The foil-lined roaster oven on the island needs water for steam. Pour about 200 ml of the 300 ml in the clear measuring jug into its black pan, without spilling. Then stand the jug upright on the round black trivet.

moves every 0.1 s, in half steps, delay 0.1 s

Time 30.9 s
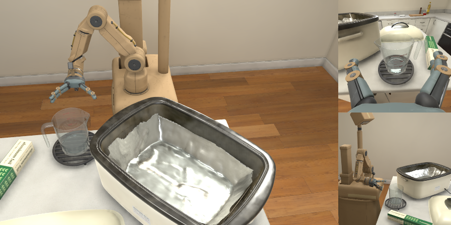C541 R417689481511516402401499489106t500422613i510577614m490577614e437634538

hold
hold
hold
hold
hold
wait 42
done
